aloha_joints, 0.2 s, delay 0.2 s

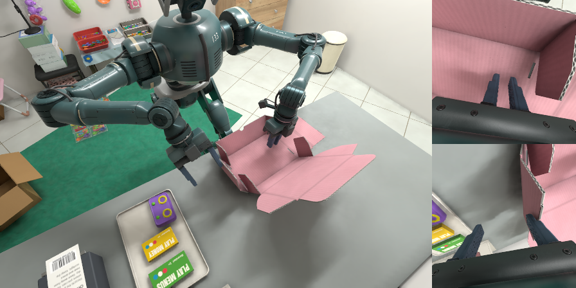R joints 110 61 -99 114 -95 65 -121, 512 -224 123, 50 21 -84, 0 97 24, 80. L joints 93 26 -92 89 -84 84 -117, 493 70 30, -1 -11 -99, -2 99 -11, 18. Torso joints 249. Base. Camera 793 -362 661, -52 32 -79, 54 84 -2
[1.624, 0.461, -1.605, 1.547, -1.466, 1.469, -2.044, 0.17, 1.911, 1.073, -1.735, 1.985, -1.661, 1.132, -2.118, 0.73, 0.249, 0.000, 0.000, 0.000]

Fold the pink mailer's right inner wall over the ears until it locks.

[1.703, 0.498, -1.486, 1.500, -1.330, 1.550, -2.092, 0.69, 1.910, 1.071, -1.736, 1.985, -1.663, 1.131, -2.117, 0.73, 0.250, 0.000, 0.000, 0.000]
